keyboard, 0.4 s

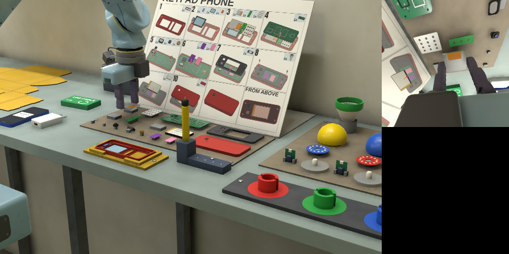R -143 378 1257, 0 100 1, -59 1 -81, 38. Base. Camera 421, -1 34 94, 100 2 0

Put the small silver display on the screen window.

> a3 r3 s87 x1
